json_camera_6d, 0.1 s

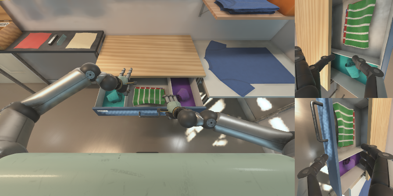R 121 45 679, -18 -16 97, -1 -99 -17, 84, tips 0 -51 145, 23 51 146, 0 51 146, -23 50 146. L -122 -79 716, 21 -5 98, 0 100 5, 44, tips 0 31 145, 23 -102 129, 0 -30 146, -23 -103 129. Base. Head 0 57. Camera 1450, 0 -54 -84
{"right": {"position": [0.121, 0.045, 0.679], "rotation": [-0.984, 0.041, -0.171, -0.012, -0.986, -0.166], "gripper": 0.084, "thumb": [0.000, -0.051, 0.145], "index": [0.023, 0.051, 0.146], "middle": [0.000, 0.051, 0.146], "ring": [-0.023, 0.050, 0.146]}, "left": {"position": [-0.122, -0.079, 0.716], "rotation": [0.978, 0.010, -0.210, 0.000, 0.999, 0.047], "gripper": 0.044, "thumb": [0.000, 0.031, 0.145], "index": [0.023, -0.102, 0.129], "middle": [0.000, -0.030, 0.146], "ring": [-0.023, -0.103, 0.129]}, "base": [0.000, 0.000, 0.000], "head": [0.001, 1.002]}

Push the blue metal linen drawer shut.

{"right": {"position": [0.122, 0.056, 0.678], "rotation": [-0.985, 0.042, -0.169, -0.009, -0.982, -0.189], "gripper": 0.080, "thumb": [0.000, -0.051, 0.145], "index": [0.023, 0.046, 0.146], "middle": [0.000, 0.046, 0.146], "ring": [-0.023, 0.046, 0.146]}, "left": {"position": [-0.125, -0.080, 0.713], "rotation": [0.978, 0.013, -0.209, 0.000, 0.998, 0.062], "gripper": 0.045, "thumb": [0.000, 0.032, 0.145], "index": [0.023, -0.102, 0.129], "middle": [0.000, -0.030, 0.146], "ring": [-0.023, -0.103, 0.129]}, "base": [0.000, 0.000, 0.000], "head": [0.001, 1.000]}
